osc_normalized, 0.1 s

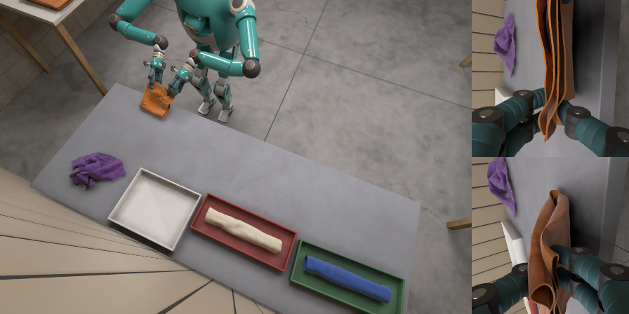R 555 -52 75, 87 21 -44, -45 2 -89, 0, tips 0 -10 147, 12 7 148, -12 8 148. L 557 61 74, 87 -21 -45, -46 1 -89, 0, tips 0 10 146, 12 -5 148, -12 -5 148. Base. Camera 1179 698 1116, -39 -16 -91, -42 91 2

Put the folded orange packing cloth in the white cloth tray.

[0.029, 0.001, 0.053, 0.002, 0.070, 0.001, 1.00, 0.000, 0.000, 0.000, 0.000, 0.000, 0.000, 0.000, 0.000, 0.000, 0.032, -0.003, 0.052, 0.001, 0.070, 0.000, 1.00, 0.000, 0.000, 0.000, 0.000, 0.000, 0.000, 0.000, 0.000, 0.000, 0.000, 0.000, 0.000]
